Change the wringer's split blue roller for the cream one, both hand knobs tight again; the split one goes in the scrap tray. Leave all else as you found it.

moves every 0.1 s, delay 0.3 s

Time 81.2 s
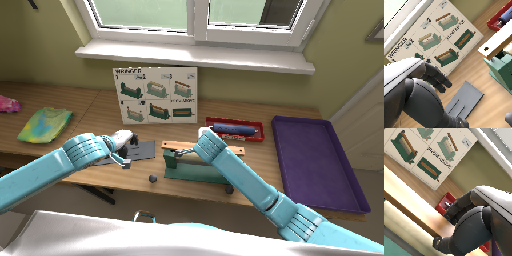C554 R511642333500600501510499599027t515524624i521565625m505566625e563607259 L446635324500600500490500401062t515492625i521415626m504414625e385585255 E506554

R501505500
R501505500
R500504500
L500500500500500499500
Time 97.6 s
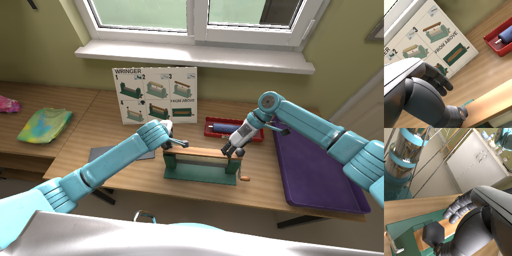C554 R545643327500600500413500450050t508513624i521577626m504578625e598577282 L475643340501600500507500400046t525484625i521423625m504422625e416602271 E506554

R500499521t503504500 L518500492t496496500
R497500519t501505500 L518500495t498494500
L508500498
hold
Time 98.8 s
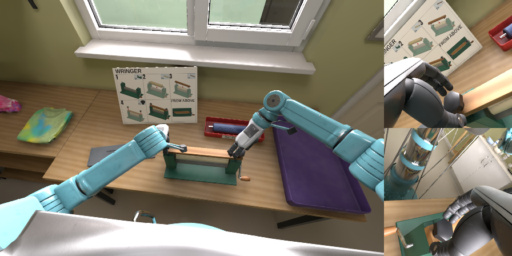C554 R548643329500600500416500445045t516516624i521576626m504577625e596576285 L475643336501600500514500401045t515484625i521424625m504423625e419604269 E506554

Rt500506498i500493498m500498499 Lt502476492i499514496m501507497
Rt501522493i499481494m500492497 Lt504462483i499524491m501513494
Rt504537484i499473489m500487494 Lt504460482i499526490m501514494
Rt504541481i499470487m500485494 Lt505459481i499529489m500517494
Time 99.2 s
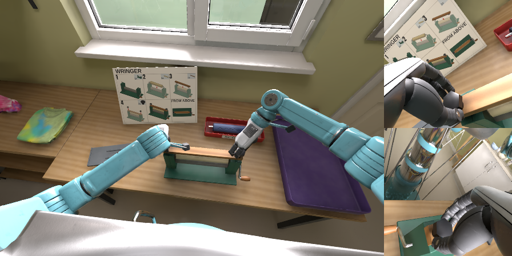C554 R548643329500600500418500442030t516524625i521569626m504569626e595576285 L475643336501600500518500402029t515475625i521431625m504431626e420604269 E506554

R501500500500504500500t505541481i498469487m501484494 L500499501500503500500
R500500500500521500500 L500499501500519500500t505461482e479489505
R500500501500541500500t504539482m501485494 L499500500500537500500t504464484i502526491m501514495
R501500500500552500500t503536485i498473490m500487495 L499500500500547500500t502467486i503523492m502511495
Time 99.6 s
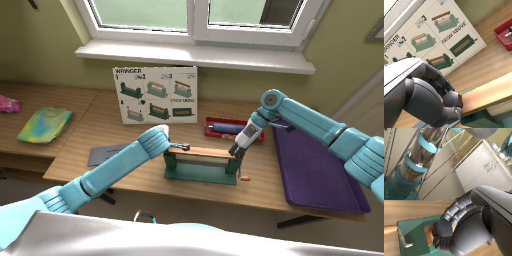C554 R548643329500600500418500443026t516526624i518567625m503567625e595576285 L475643336501600500517500401026t515473624i519432625m504432625e419604269 E506554

R501500499500554500500t505530489i496477492m500490496 L500500500500550500500t499470488i502520493m502509496
R500500500500553500500t506524492i497481494m501493497 L501500499500549500500t498473490i499518494
R499500500501552501500t506519494i499484495m501494498e518511465 L500500499499548499500t499475492i499517495m500509497
R499500500501551501500t505516496i499486496m501495499e503527460 L500500500499547499500t500476492
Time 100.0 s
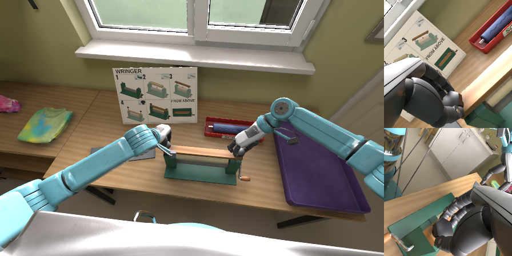C554 R548643329501600500400501496025t512527624i522567626m503566625e608579272 L475643336500600500466500406026t517474624i522432625m504433625e404595274 E506554

R500500500501552501500t506514497i498487497m501496499e491534462 L499500500500547499500i500516495
R500500500500553500500t507517496i498487496 L499500500500548500500
R500500500500552500500t509520495i498486496m500495498 L500500500500548500500t500472490i499519494m501510497
R500499500501538500500t510522494i498485495m500494498 L500499500499534499500t499468488i499523492m501511496
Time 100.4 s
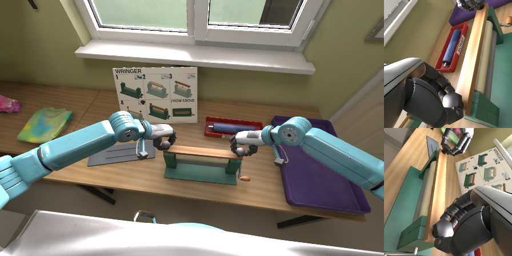C554 R548643329500600499424501565026t512525624i522566626m504566625e611587257 L475643336500600500414499449027t516474624i521432625m504432625e397582284 E506554

R500499500501518500500t513523493i498484495 L500499499499516499500t497464485i499526490m501511495
Lm501510496
Rt516522494 Lt493466486i501526491
R500499500
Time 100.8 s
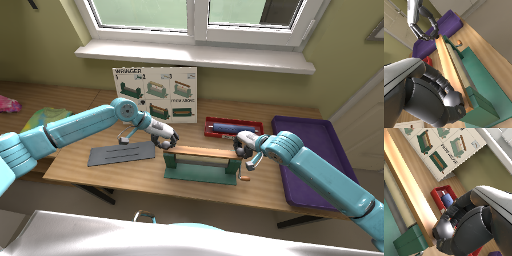C554 R548643329499600500474500596024t508526623i523566626m504566625e603596250 L475643336501600499400501501026t522473624i520431625m504435625e402579291 E506554

Rt517521494 Lt492468487i502524491m501509496
Rt514518496i498487496m500496499 Lt493473490i501520494m501507497
Rt506507499i499495499m500498500 Lt496489497i500508498m500503499
R500498500t499500500i500501500m500501500 L500498498t501500500i499500500m499500500
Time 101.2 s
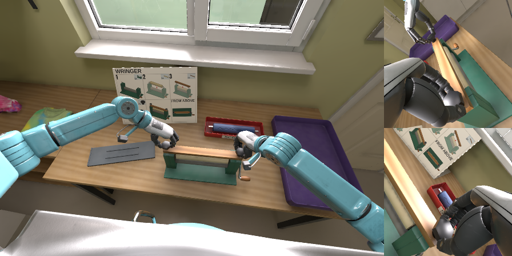C554 R548643329499600500474500597024t508526624i523565626m504565625e603596250 L475643336500600499400500502026t521473624i520431625m504435625e402579291 E506554

Rt500499500 Lt500501500i499499500m500499500
Rt500498500i500502500m500502500 L500498499t500502500i500499500m500498500
Rt501498500i500502500m500503500 Lt500502500i500498500m501498500
R500499499t501496500i500505500m500505500 L500499500t500504500i500496500m500495500
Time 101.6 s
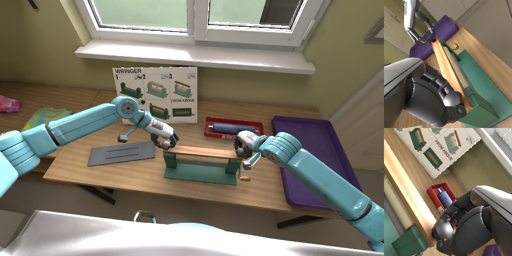C554 R548643329499600500475500597028t507524624i523567626m504566625e603596251 L475643336500600499400500503029t522475625i519429626m503433625e402579291 E506554

R500497499t504491500i499510499m500510500 L500497500t497510500i501490500m500490500
R500494499t505487500i499514499m500515500 L500493500t495513500i502487500m500486500
R500484499500496500500t506490500i498511499m500512500 L499484500501495500500t495511500i502491500
R501473499500490500500i499507500 L498473499500490500500t496506500i501497500
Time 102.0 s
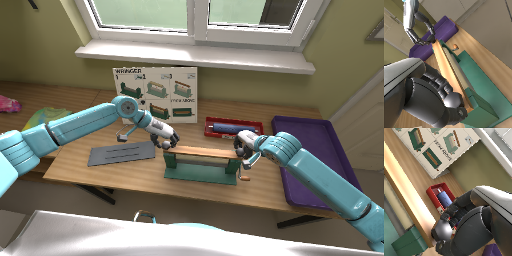C554 R548642329499600500475500597037t508520624i523572626m504571625e603596251 L475642336500600499400500503038t521479625i519424626m504428625e402579291 E506554

R507467494500485500500 L493467495500486500500
R513467488500483500500 L486466491500483500500
R520471481500482500500 L477471485500481500500
R525475476499482500500 L471476481499482500500
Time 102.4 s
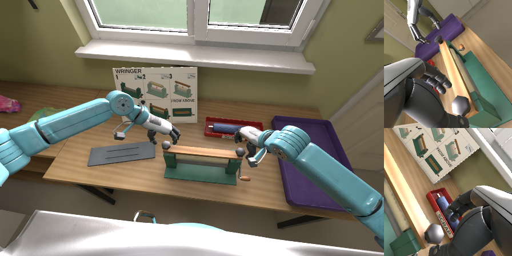C554 R549632328500600500464500593058t514510624i521583625m504583625e609591252 L474632335500600500400500491058t516490625i521416626m504417625e396575289 E506554

R524482476499484500500 L472482481499485500500
R520487481499488500500 L477488485500488500500
R513494489499493500500 L486494491500493500500
R506498496500497500500
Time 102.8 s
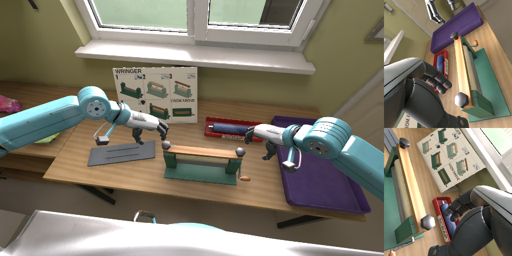C554 R558622319500600500442500581059t514510624i522584625m504583625e622578247 L463622329500600500406500466058t516490625i521416626m504417625e383567280 E506554

hold
L500500501
hold
hold
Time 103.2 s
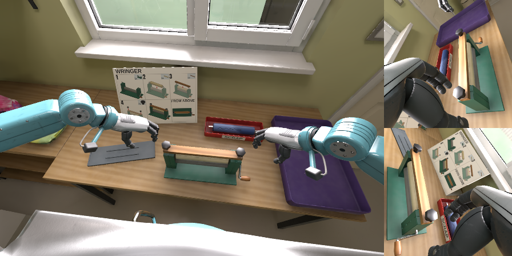C554 R562620316500600500436500577059t514510624i522584625m504583625e626574244 L460620326500600500408500460058t516490625i521416626m504417625e379564276 E506554

L500500500
hold
hold
hold
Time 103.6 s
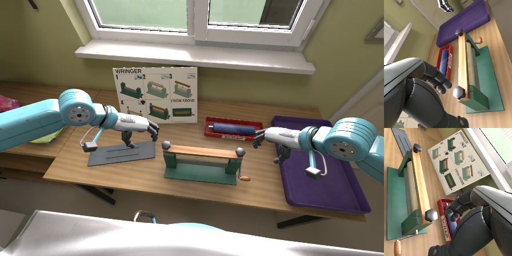C554 R562620316500600500437500577059t514510624i522584625m504583625e626574244 L460620326500600500408500460058t516490625i521416626m504417625e380564276 E506554

hold
hold
hold
hold
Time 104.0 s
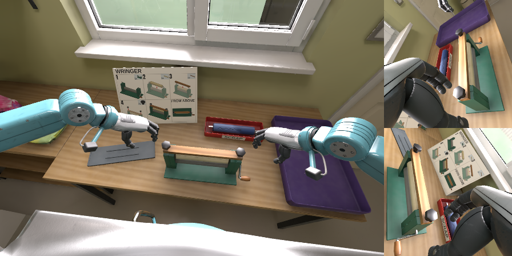C554 R562620316500600500437500577059t514510624i522584625m504583625e626574244 L460620326500600500408500460058t516490625i521416626m504417625e380564276 E506554

done
